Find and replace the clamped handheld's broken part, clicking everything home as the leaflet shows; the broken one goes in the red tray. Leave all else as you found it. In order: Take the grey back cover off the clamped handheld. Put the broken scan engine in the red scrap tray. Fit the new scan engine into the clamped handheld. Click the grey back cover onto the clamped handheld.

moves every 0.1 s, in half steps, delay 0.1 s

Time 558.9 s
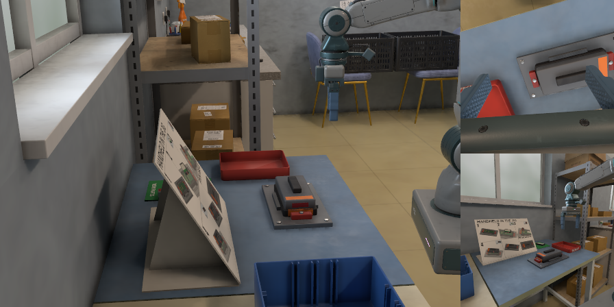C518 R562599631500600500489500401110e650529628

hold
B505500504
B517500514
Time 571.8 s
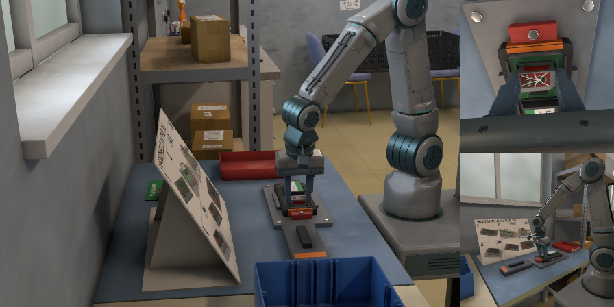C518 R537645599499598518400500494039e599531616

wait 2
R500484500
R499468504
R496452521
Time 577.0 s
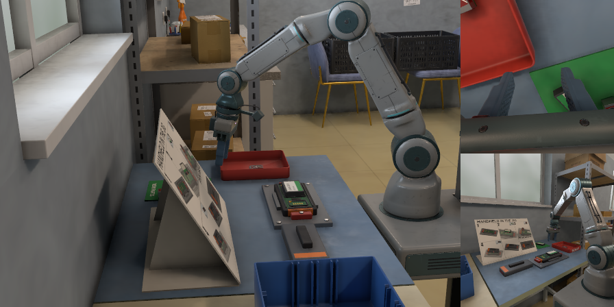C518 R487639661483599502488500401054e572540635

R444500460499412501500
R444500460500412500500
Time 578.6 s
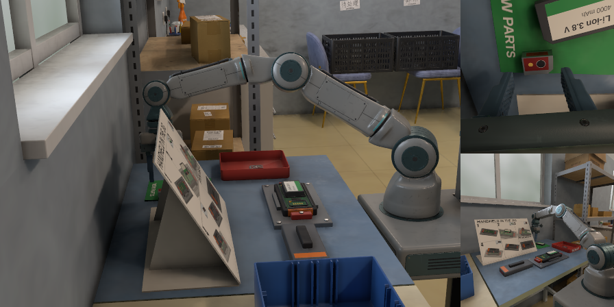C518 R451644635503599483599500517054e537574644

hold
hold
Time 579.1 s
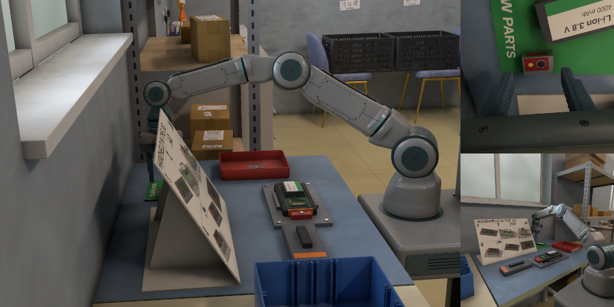C518 R451644635502598483599501516054e537573644

R503544500
R501534496
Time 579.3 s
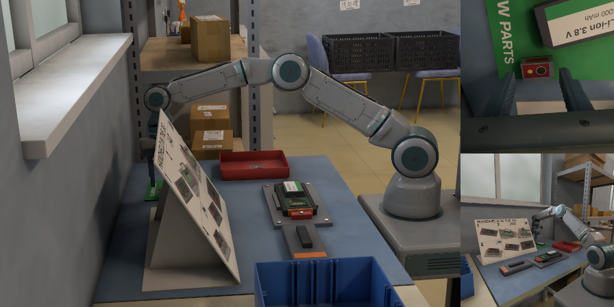C518 R451648635503599483599500516050e536574644

R501518496
hold
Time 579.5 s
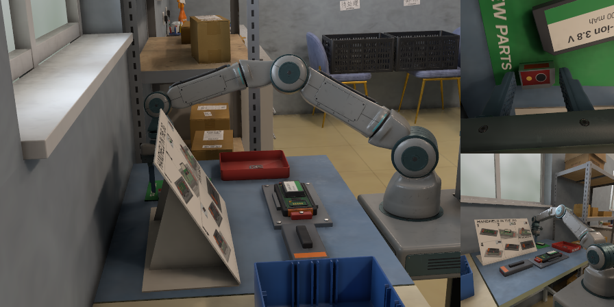C518 R451651635503599483599500516050e536575644

R500500500
R500500500500500500460
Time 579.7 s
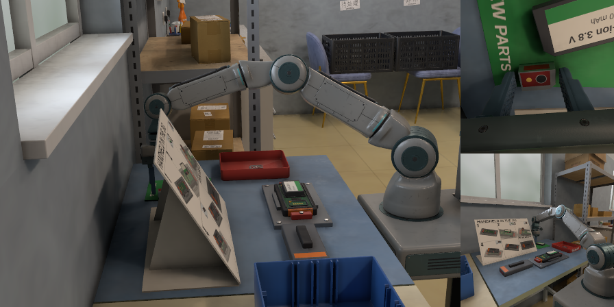C518 R451652635503599483599500516050e536575644

R500500500500500500460
R500500500500500500461
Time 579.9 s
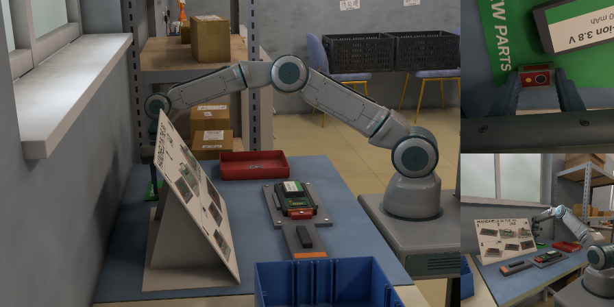C518 R451652635503599483599500516039e536575644

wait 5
R500468500
R506436500500504500500
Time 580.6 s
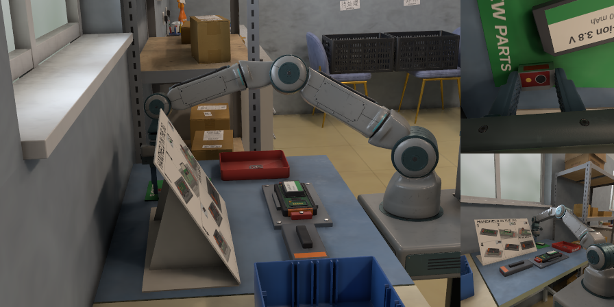C518 R451652635503599483599500516039e536575644

R527420501499524501500
R552430503500546500500
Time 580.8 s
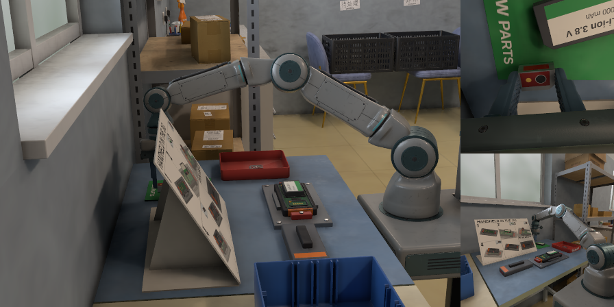C518 R451646635503599483599500515039e537573644

R578454508500568500500
R592480508499584499500
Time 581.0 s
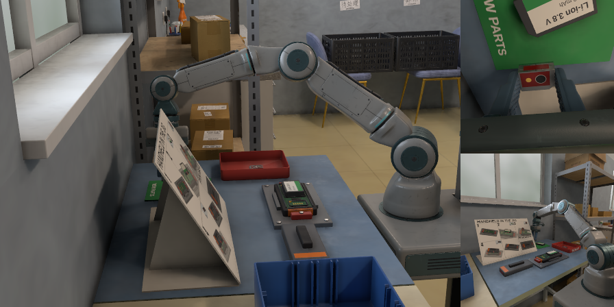C518 R458637635498599483600500493039e548559644

R601498507499590499500
R602500509500590497500
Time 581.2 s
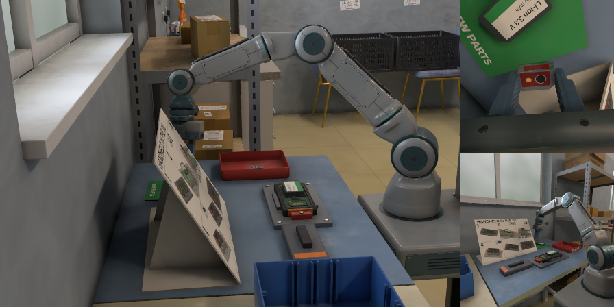C518 R468636636493598483593500462039e559549642

R601500505500590497500
R598500499501592499500
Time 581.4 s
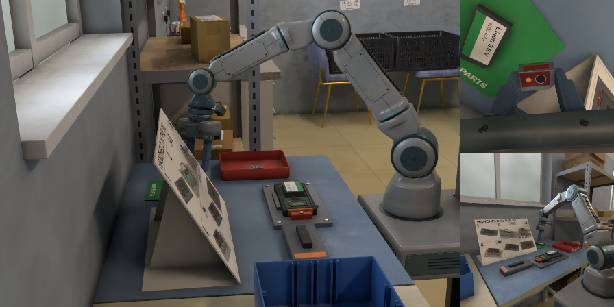C518 R479636637488598487576500435039e569542638

R595500491501592499500
R592500482500590497500
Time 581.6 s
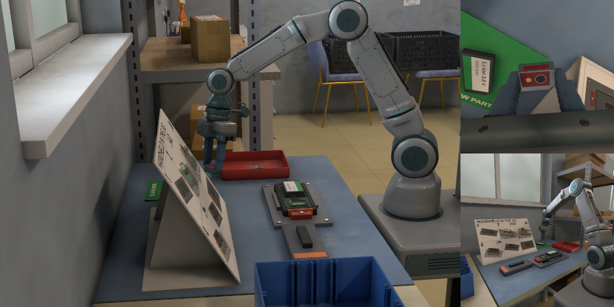C518 R489636636484598491550500414039e578537633

R586500474500590497500
R583500465501592499500
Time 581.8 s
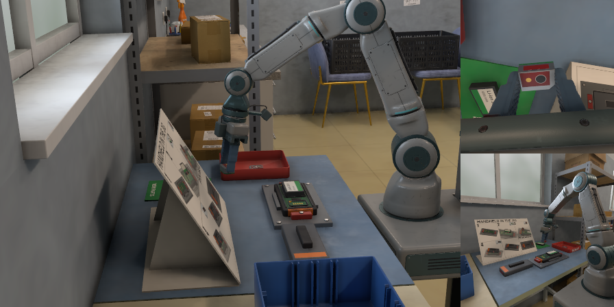C518 R498636634483598496520500402039e586533629

R579500454500592500500
R577500449500592500500
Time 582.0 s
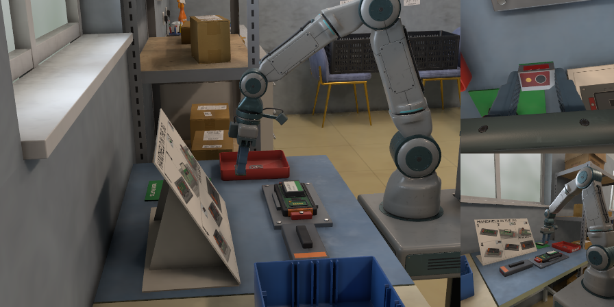C518 R504636631483598501496500400039e590532627

R572500439499592499500
R569500430499592499500
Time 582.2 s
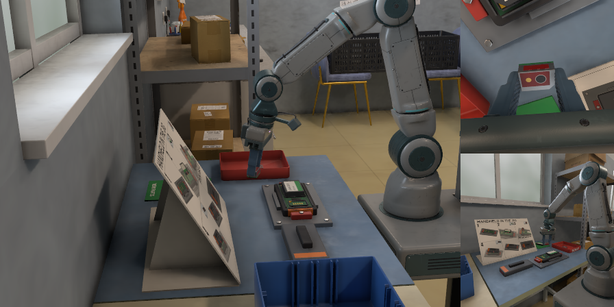C518 R514636625484598508457500410039e599530624

R569500425500592497500
R566500422501592499500
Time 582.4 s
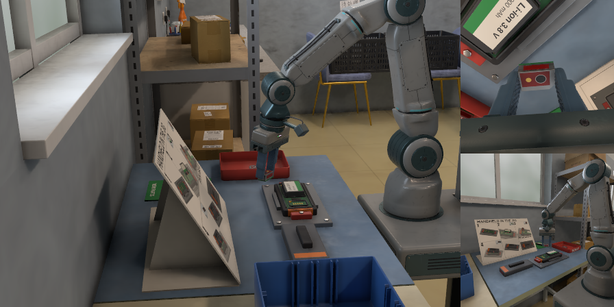C518 R520636619486598511436500423039e601530623

R567500421500592500500
R565504423500588500500
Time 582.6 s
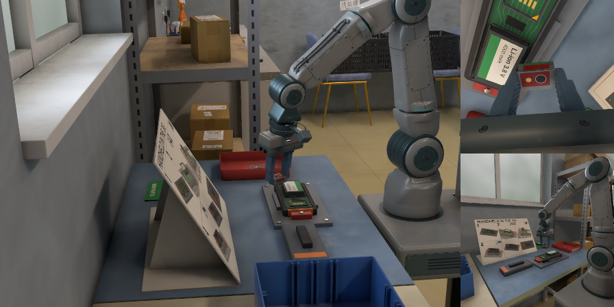C518 R527636611491598515415500448039e603530622

R547522445499564499500
R525540468499536499500
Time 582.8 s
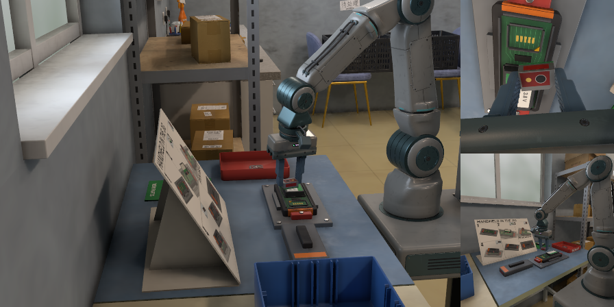C518 R535636601497598518401500483039e603530620

R511534488499516499500
hold
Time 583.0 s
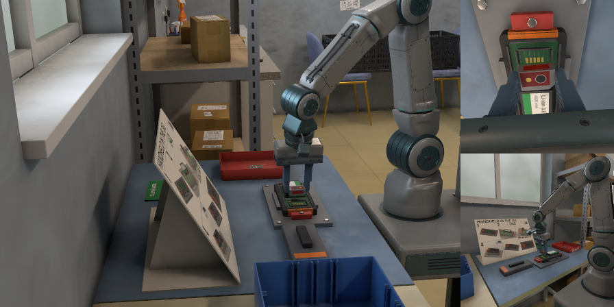C518 R537641599499598518400500493039e601530619

hold
hold
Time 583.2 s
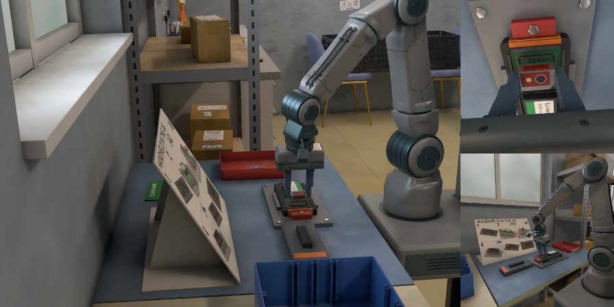C518 R537642599499598517400501494039e600530619

R497510500
R497518500500502503500
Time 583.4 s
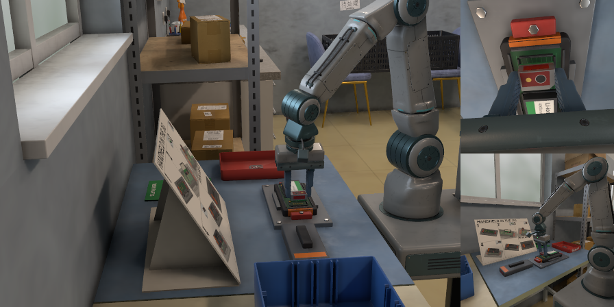C518 R537642599499599517400501494039e601530619

R499520501
R501516501
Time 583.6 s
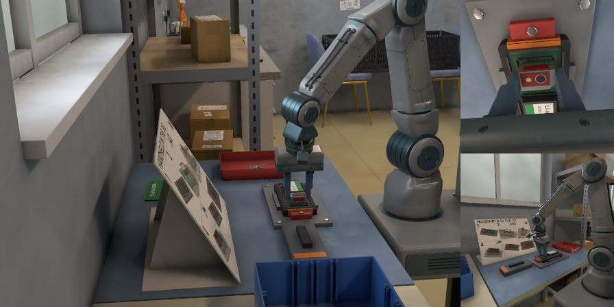C518 R537644599499598517400500494039e599530619

R499516501500500500500
R499518501
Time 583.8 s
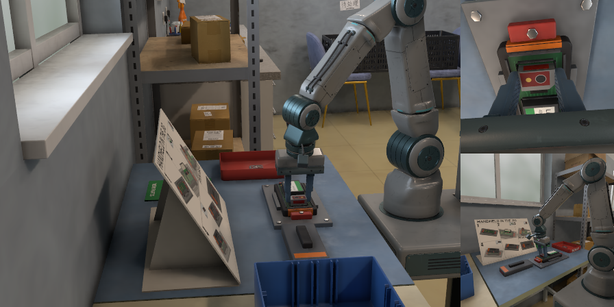C518 R537645599498598517400499495039e599530618

R499520501
hold
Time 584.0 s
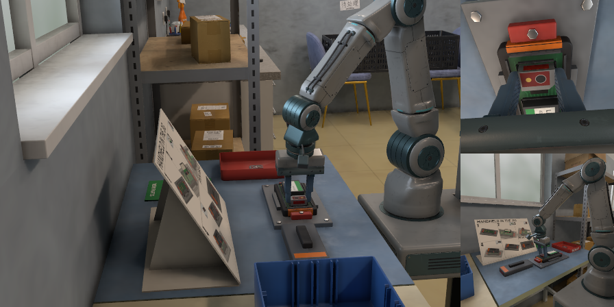C518 R537645599498598518400499495039e598531618

hold
R499508501
R500500500
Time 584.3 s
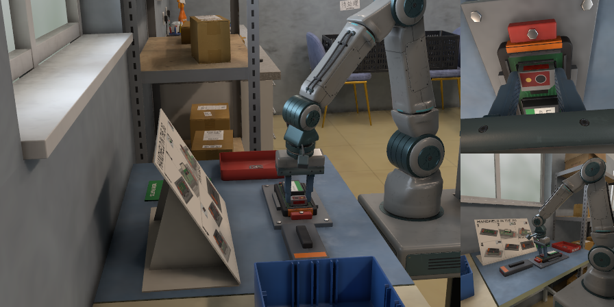C518 R537645599498598518400499495039e598531618

R500498500
hold
